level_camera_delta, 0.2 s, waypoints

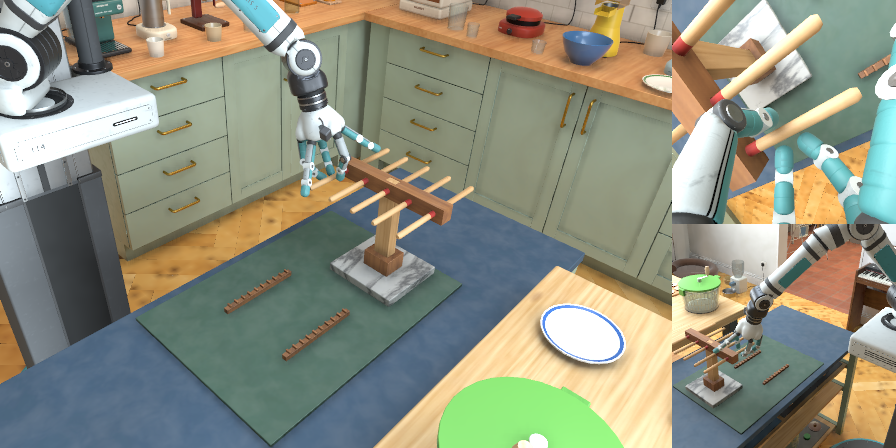R 20 611 1068, 28 95 -14, -69 30 66, 26, tips 0 -21 147, 113 -37 129, 12 17 147, -12 17 147, -112 -37 130. Base. Camera 857, 3 57 82, 100 -5 0

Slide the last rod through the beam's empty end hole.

R493476501500500500499t500499500i499500500m500500500r500500500l499500499 B500500500
